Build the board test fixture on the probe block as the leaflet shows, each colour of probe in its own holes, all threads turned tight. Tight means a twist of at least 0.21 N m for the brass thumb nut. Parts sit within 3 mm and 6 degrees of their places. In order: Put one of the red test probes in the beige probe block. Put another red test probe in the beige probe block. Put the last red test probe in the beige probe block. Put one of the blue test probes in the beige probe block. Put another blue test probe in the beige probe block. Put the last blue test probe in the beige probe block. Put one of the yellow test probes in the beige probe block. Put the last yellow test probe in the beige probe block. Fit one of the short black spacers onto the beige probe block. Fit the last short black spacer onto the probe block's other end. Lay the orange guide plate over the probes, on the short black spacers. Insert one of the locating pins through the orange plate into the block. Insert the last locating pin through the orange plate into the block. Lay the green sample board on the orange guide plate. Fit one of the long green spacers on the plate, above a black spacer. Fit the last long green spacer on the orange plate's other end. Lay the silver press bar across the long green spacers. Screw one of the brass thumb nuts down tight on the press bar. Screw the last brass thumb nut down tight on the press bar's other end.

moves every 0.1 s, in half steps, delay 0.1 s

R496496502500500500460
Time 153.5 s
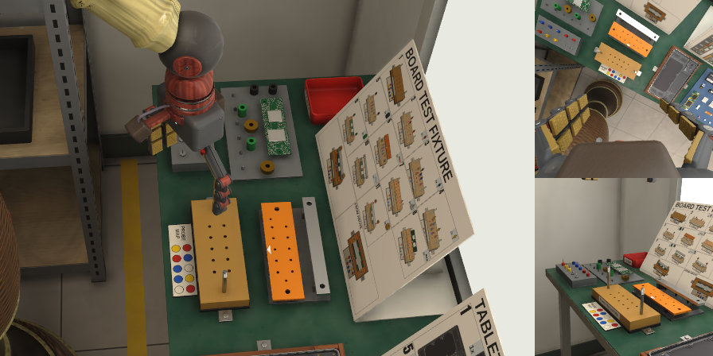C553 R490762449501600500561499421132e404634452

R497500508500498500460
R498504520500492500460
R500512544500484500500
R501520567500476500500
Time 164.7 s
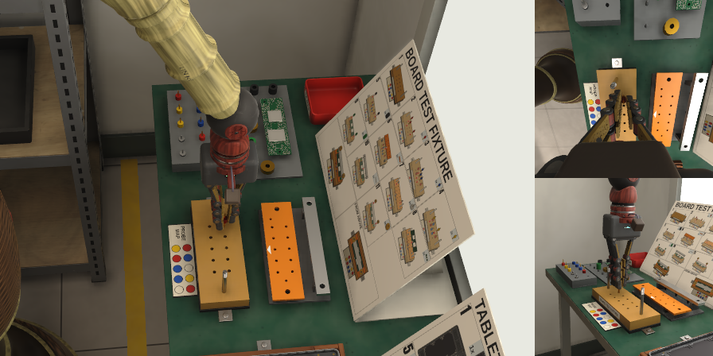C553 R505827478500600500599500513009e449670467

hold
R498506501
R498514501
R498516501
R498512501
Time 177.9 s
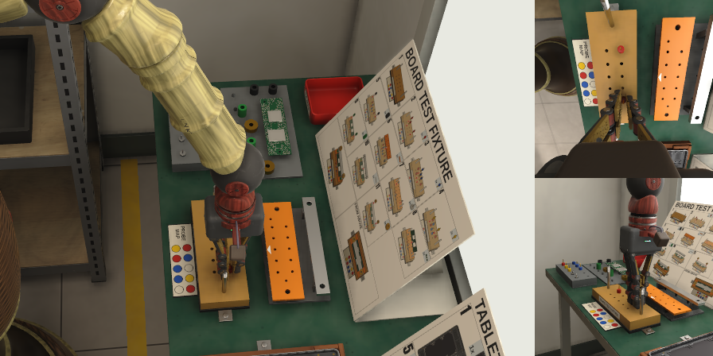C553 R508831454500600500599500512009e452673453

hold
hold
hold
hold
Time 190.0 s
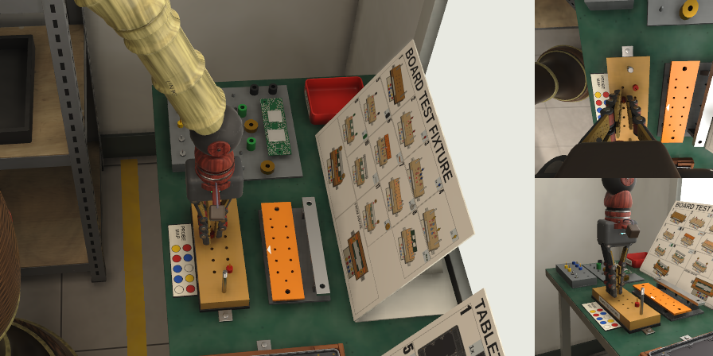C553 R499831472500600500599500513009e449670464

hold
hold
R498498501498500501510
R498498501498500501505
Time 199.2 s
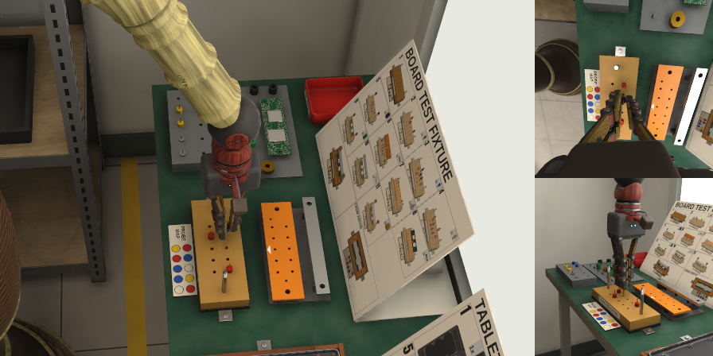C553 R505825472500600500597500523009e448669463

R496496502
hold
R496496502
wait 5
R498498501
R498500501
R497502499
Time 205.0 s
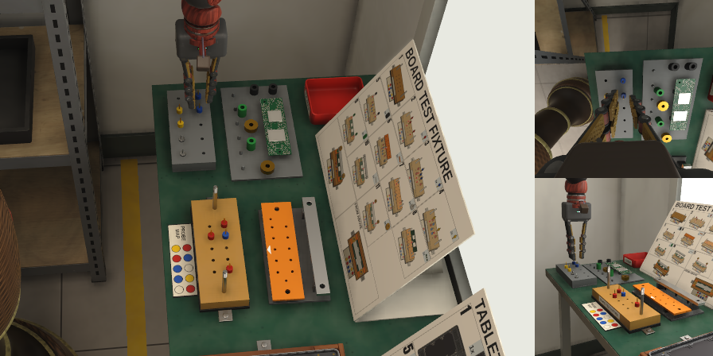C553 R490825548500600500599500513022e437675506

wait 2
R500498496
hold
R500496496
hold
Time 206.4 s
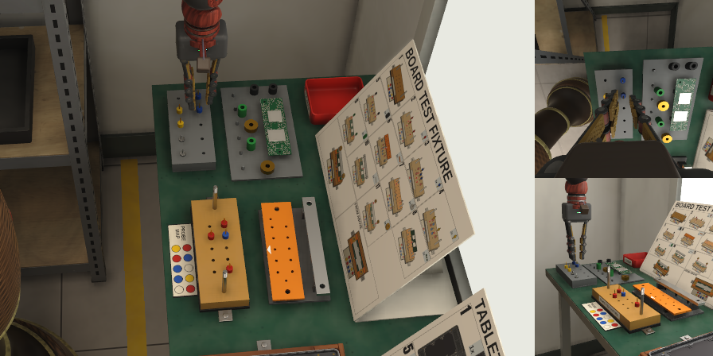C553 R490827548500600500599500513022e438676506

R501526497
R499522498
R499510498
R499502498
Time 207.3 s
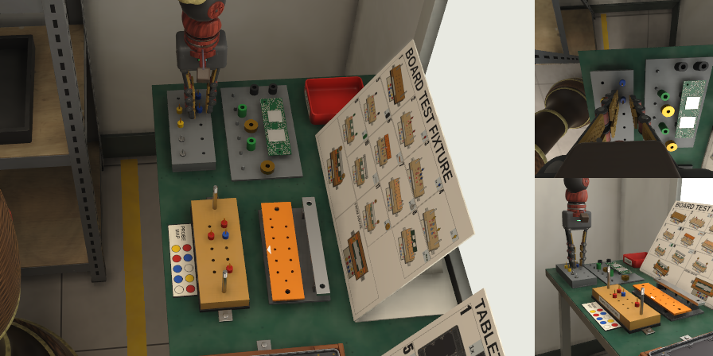C553 R490832548500600499599500512022e440680507

hold
hold
hold
hold
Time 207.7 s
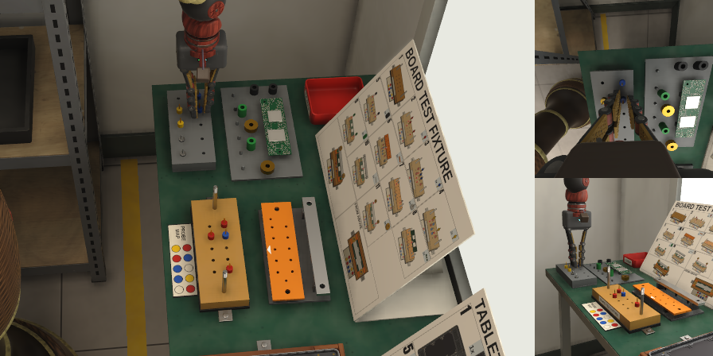C553 R490832548500600499599500512010e440680507

hold
hold
hold
R499484498
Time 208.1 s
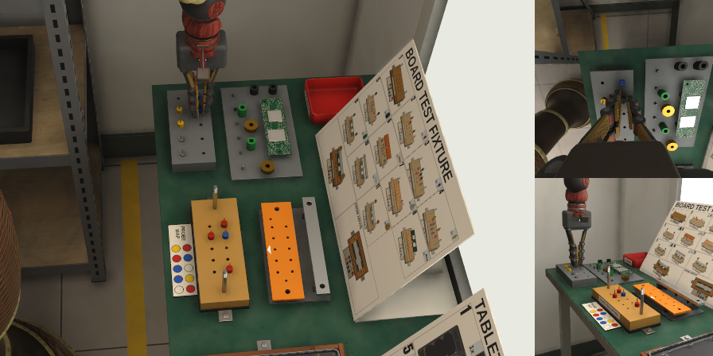C553 R490832548500600499599500512009e440680507

R499468498
R501446497
R499432494
R502422480500498500500
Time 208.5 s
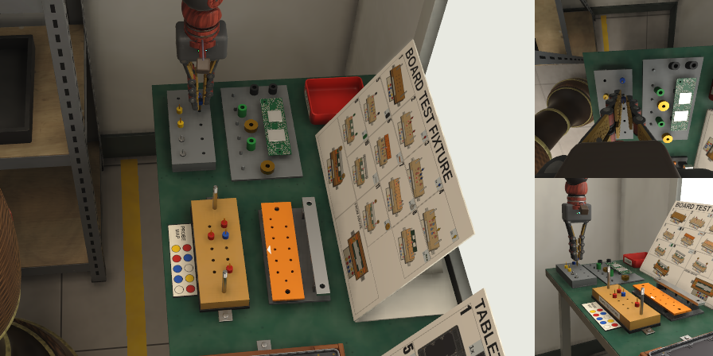C553 R490822548500600500599500512009e437673504

R503420462
R507428436501496502500
R509442415
R510454404500496500500
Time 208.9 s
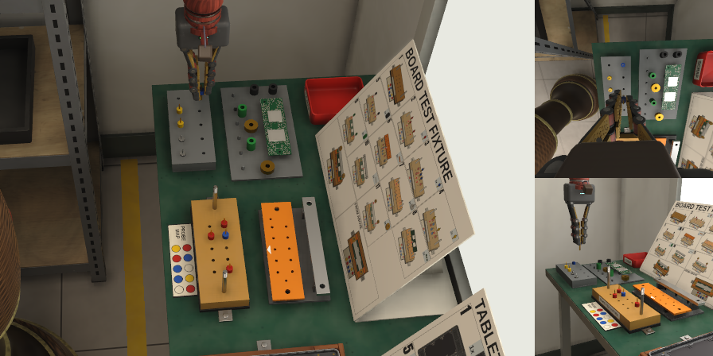C553 R492807535500600501599500514009e432661493

R511464399498496501500
R509472396498496501500
R511476395498496501500
R511482395498496501500
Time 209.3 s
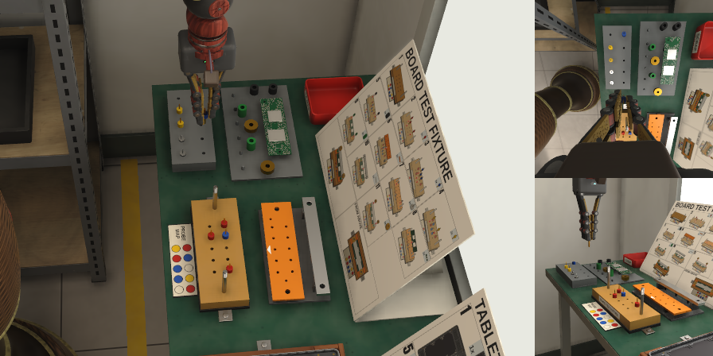C553 R494801512500600501599500517009e430655481

R510486393
R510492393497496499500
R510496393
R509504396497496499500
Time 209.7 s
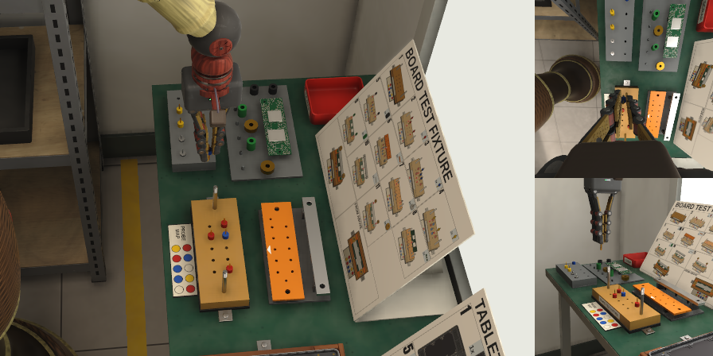C553 R497799489500600501598500519009e430652469

R510514398498496501500
R508530403498496501500
R507544416
R503562446497498499500
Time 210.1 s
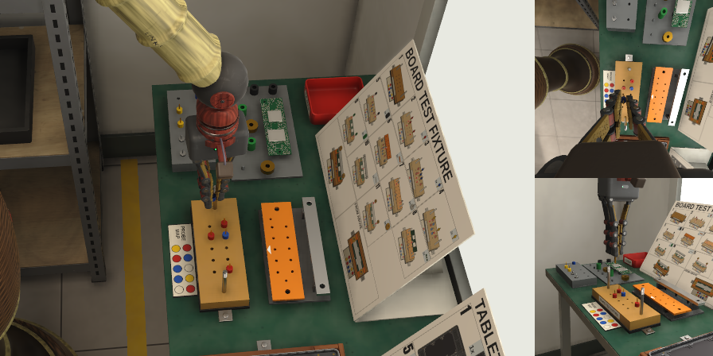C553 R499806468499600501598501522009e435655460

R500574476
R498574495
R496564502499498498500
R498544501
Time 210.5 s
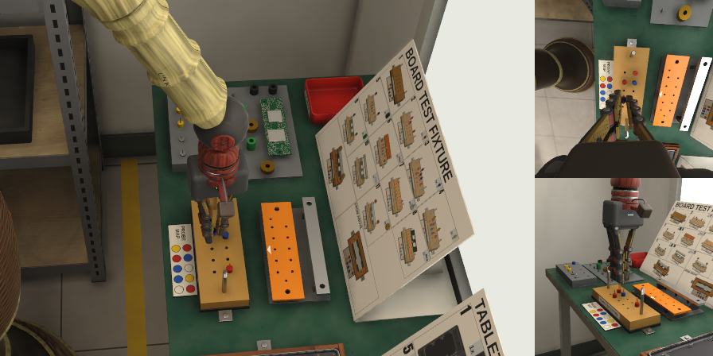C553 R500821465499600500597501523009e444664459

R497526499
R496510500
hold
hold
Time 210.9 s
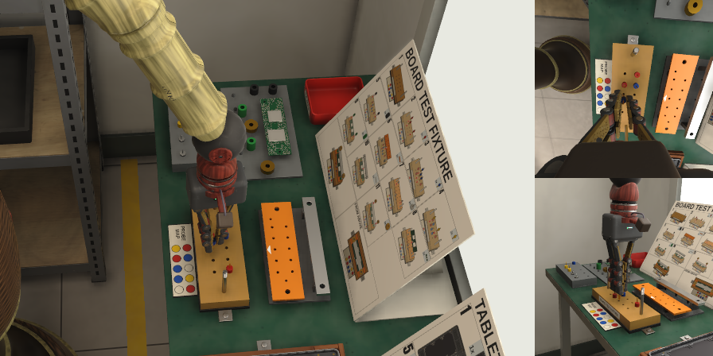C553 R500825465500600500597500523009e445667459

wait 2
R498498501
R497498503
hold
R496496502
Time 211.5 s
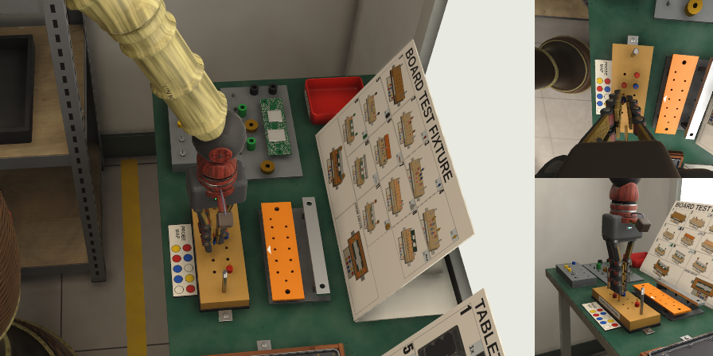C553 R500825465500600500597500523009e446667460

hold
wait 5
R497498499
R497502499
R498504501
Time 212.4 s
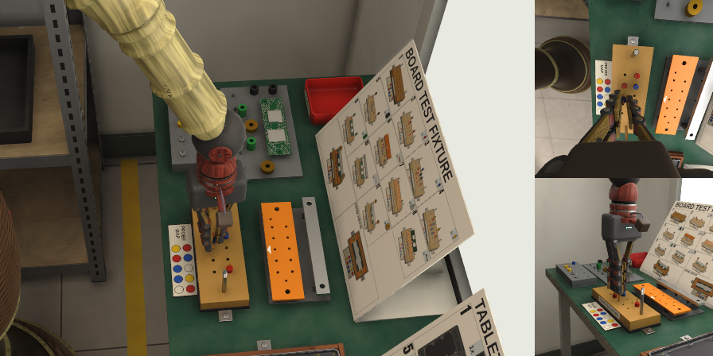C553 R500826465500600500597500523009e446667460

R498504501
R498502501
R497500499
hold
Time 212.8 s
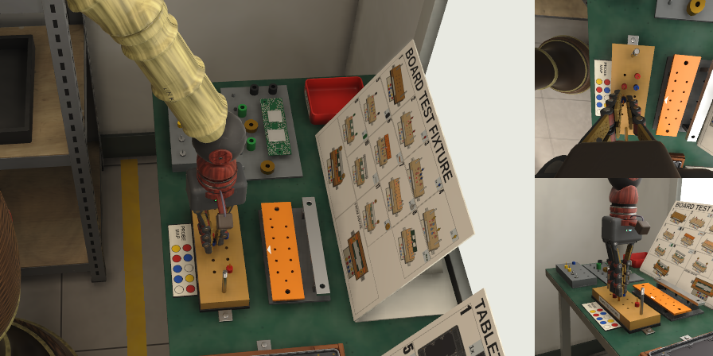C553 R500827465500600500597500523009e447668460

hold
hold
R496506502
R496514502
R498516501
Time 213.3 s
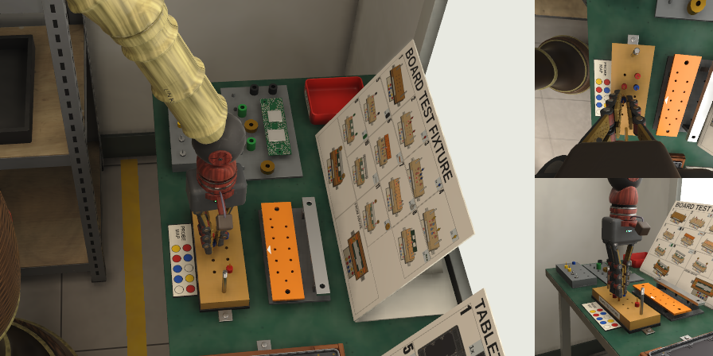C553 R499828465500600500597500523009e448669460

R500512500
R497506499
hold
hold
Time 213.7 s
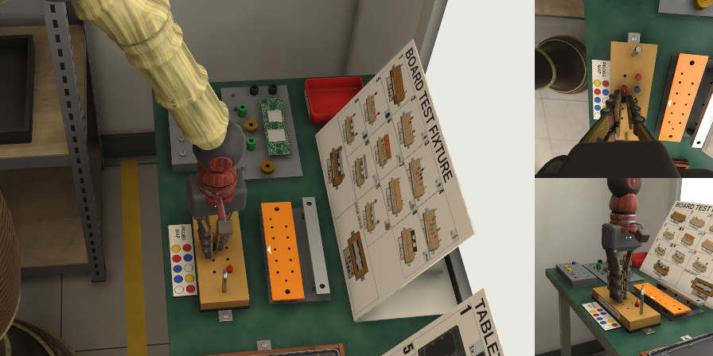C553 R500831465500600500597500523009e449671460

R498496501500500500510
R498496501500500500505
hold
hold
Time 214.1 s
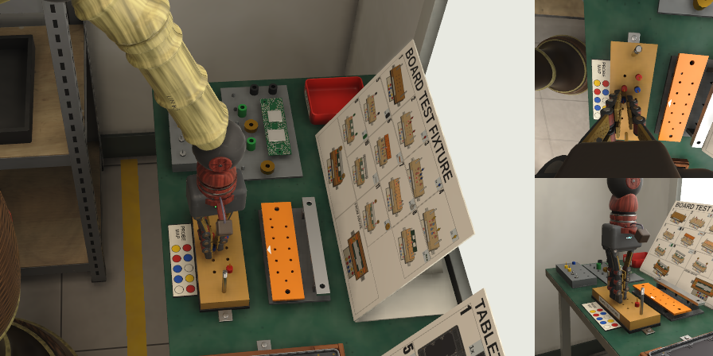C553 R500831465500600500597500523009e449671460

hold
hold
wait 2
R496484502
R496468502
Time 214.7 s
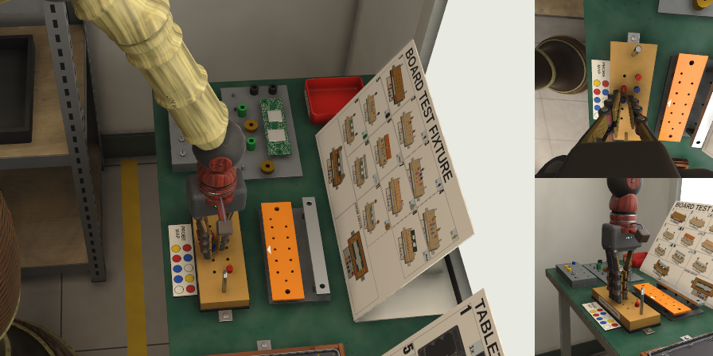C553 R500831465500600500597500523014e448670460

R498446501
R497428503
R495428524500502500500
R494438551500504500508
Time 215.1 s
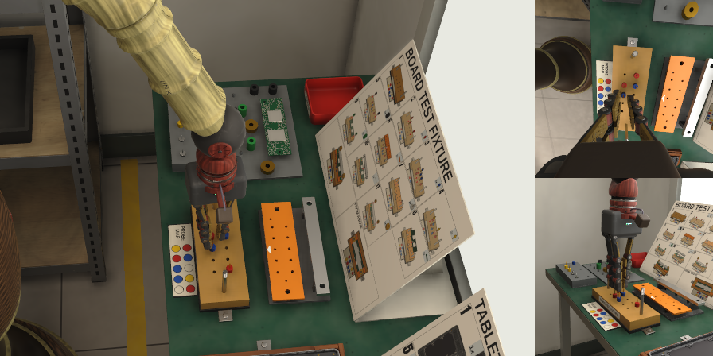C553 R499819466500600500597500523014e441661460

R491458578
R490472596500502500500
R488486601500504500500
R488492601501504502500
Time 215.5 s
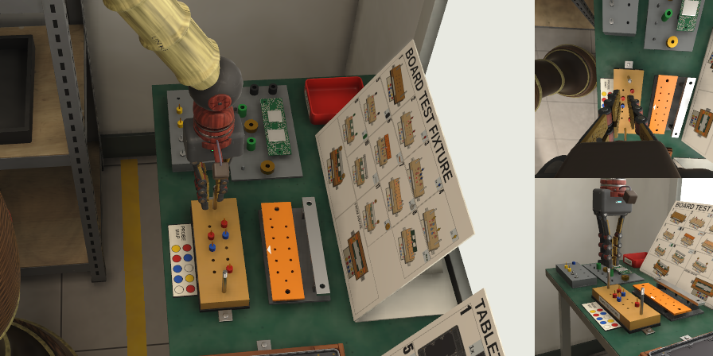C553 R498811484501600500598499521015e436658470

R486498602501504502500
R486502602
R488506601502502499500
R488508601502504499500
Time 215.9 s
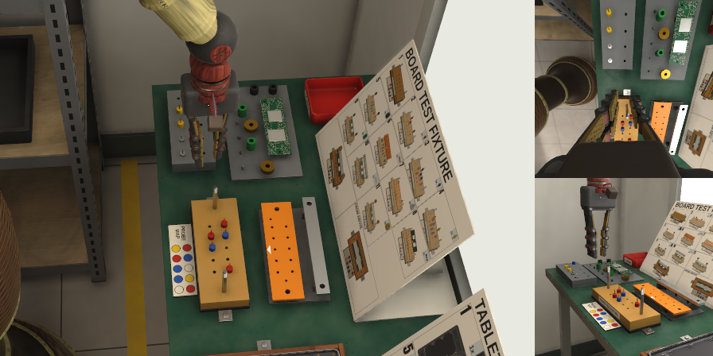C553 R495811507500600499598500518022e435660482

R488510603
R488512601503504501500
R489516599
R489520599502504499500
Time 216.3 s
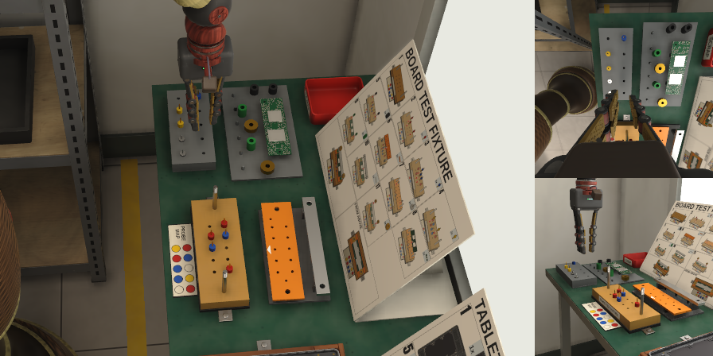C553 R492814530500600499599501515022e435666495

R490522596
R490524592502502499500
R492526576
R494526555502502499500
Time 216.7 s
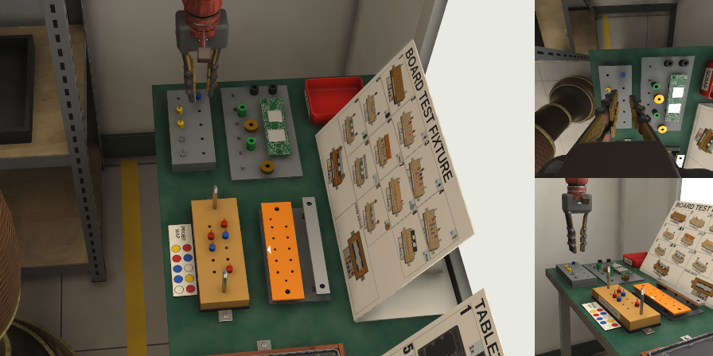C553 R490820551500600499599500513022e435674507

R498522529
R500516509
R499508498
hold
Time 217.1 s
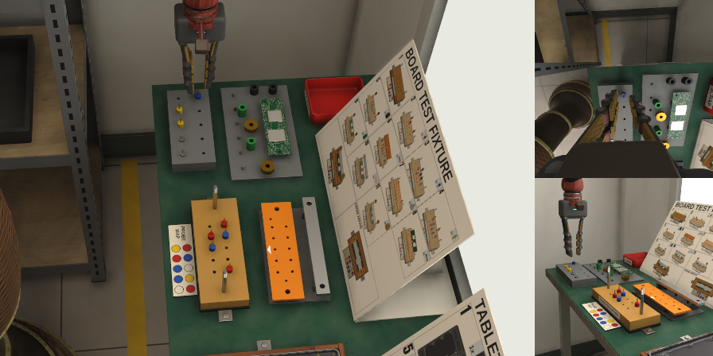C553 R489825557500600499599500512022e436677510

R499498498
Re510502507
hold
hold
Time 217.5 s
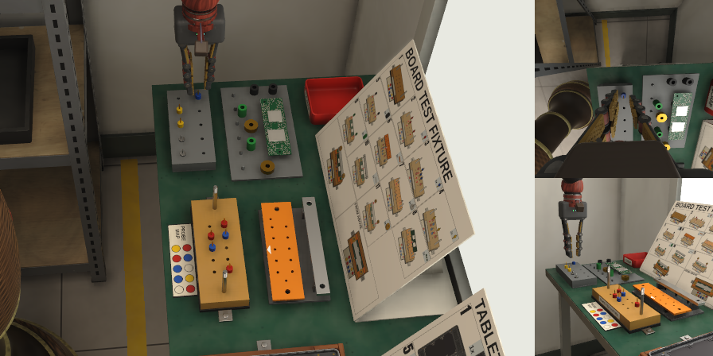C553 R489825557500600499599500512022e437677511

hold
hold
R500496496
R501496493
hold
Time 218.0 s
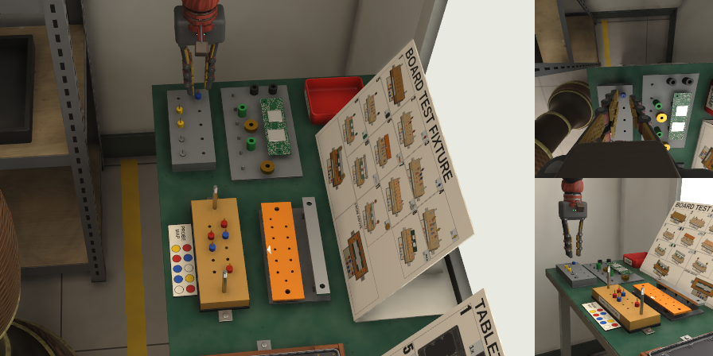C553 R489825557500600499599500512022e437677510

hold
hold
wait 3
R499504498
R497514499
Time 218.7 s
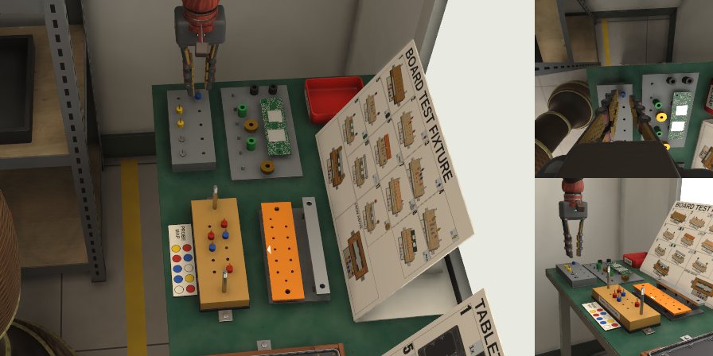C553 R489825557500600499599500512022e437677510

R497522499
R499526498502502499500
R501520497
R498512496
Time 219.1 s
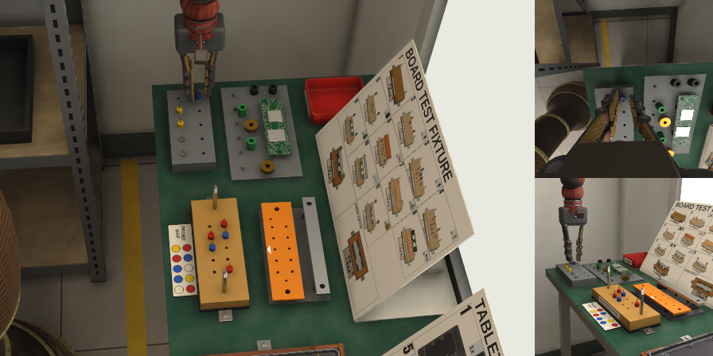C553 R489831557500600500599500512022e438681512

hold
hold
R499496498
R501498497500500500478
hold
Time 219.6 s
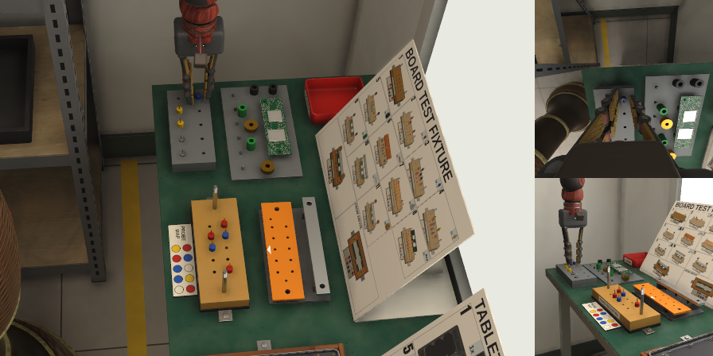C553 R489832557500600500599500512022e439682512

hold
hold
hold
hold
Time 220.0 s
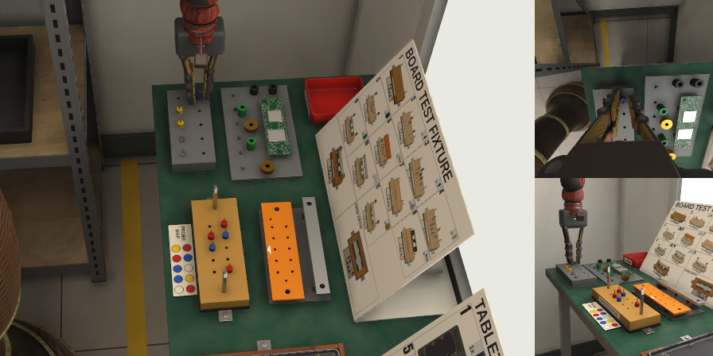C553 R489832557500600500599500512010e439682512

hold
hold
hold
hold
R499484498
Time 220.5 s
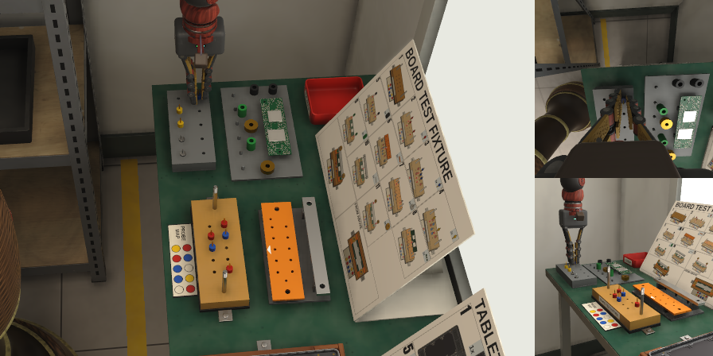C553 R489832557500600500599500512009e439682512

R499466498
R499446498
R499432494
R502422480501498502500
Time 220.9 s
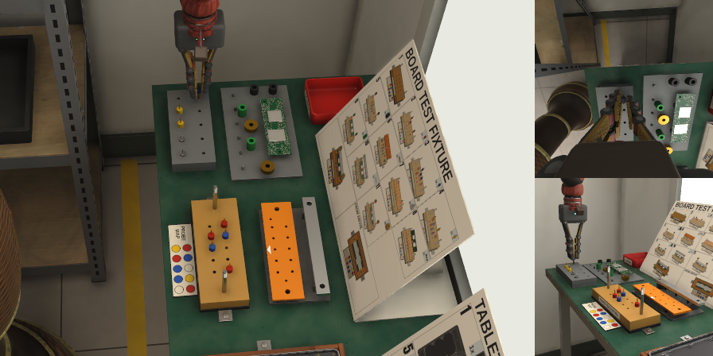C553 R489824557501600500599499512009e436675509

R502422460
R507430436500498500500
R510440413498496501500
R509452402
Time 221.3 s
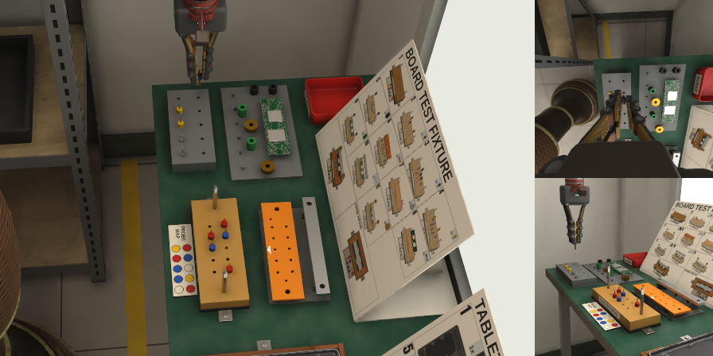C553 R490809546501600501599499514009e431663498

R511462399498498501500
R510470398498496501500
R511472395
R510476393498498501500
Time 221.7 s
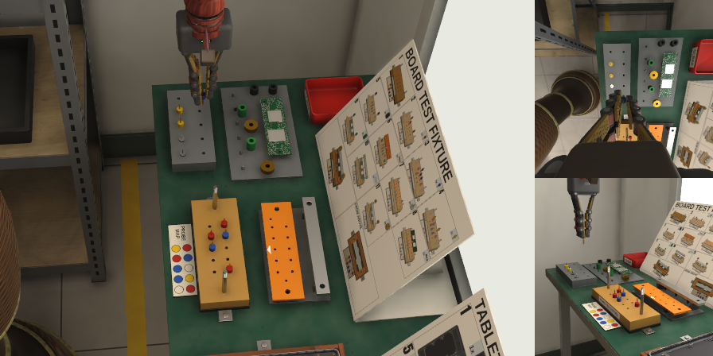C553 R493801524500600501599500516009e429655485

R510482393498496501500
R510486393
R512490392498498501500
R511496390498496501500
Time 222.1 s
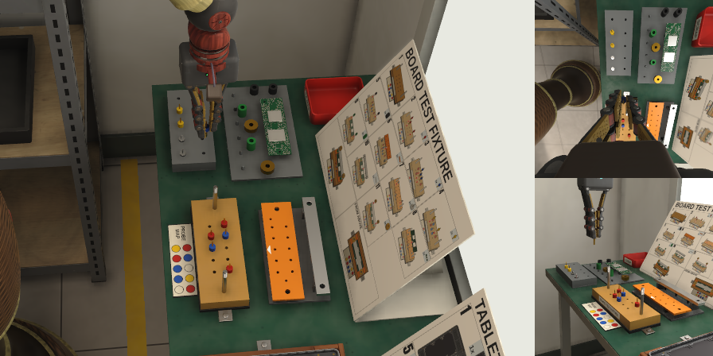C553 R495797501500600501598500518009e429651473

R510502393
R510510393497498499500
R509518396497496499500
R509530400
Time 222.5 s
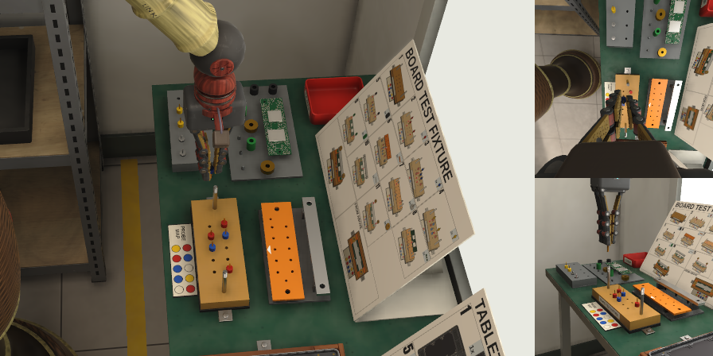C553 R498799478500600501598500520009e431651463

R508546409497498499500
R505568432499498498500
R501582458499498498500
R498580481497498499500
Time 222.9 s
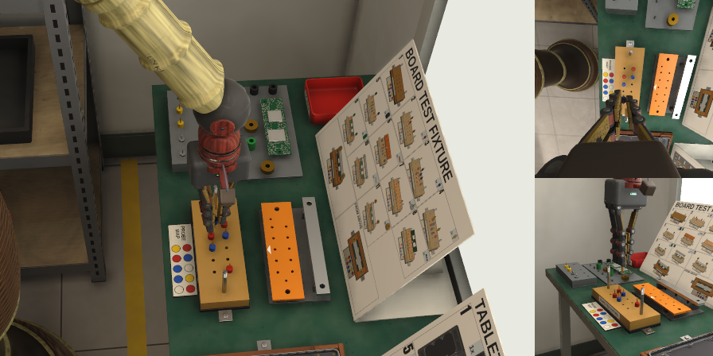C553 R500811460499600501598501522009e440659456

R498566496
R496546500
R497526499
R497510499
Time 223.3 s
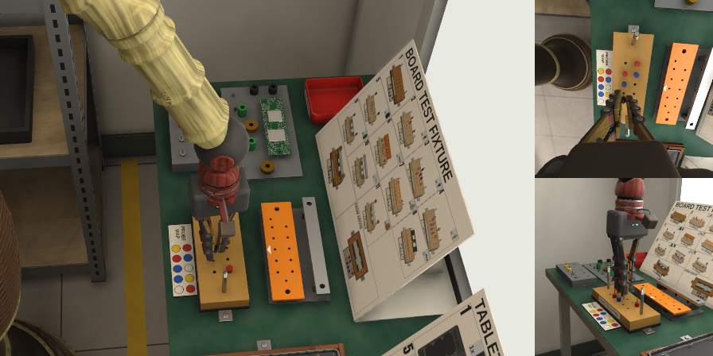C553 R501824459500600500597501523009e446666456

hold
hold
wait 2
R497496503
R495496504
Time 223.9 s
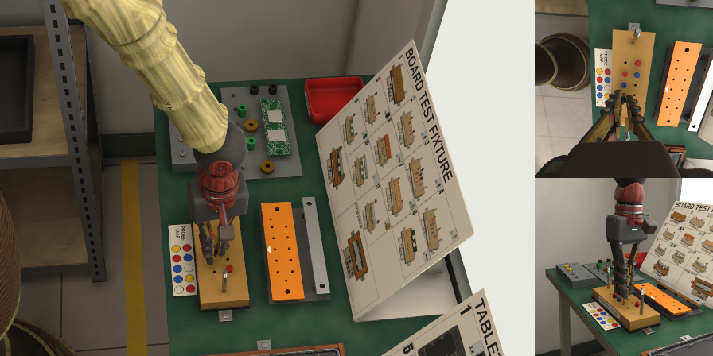C553 R501825459500600500597500523009e446667456

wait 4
R498498501
hold
hold
hold
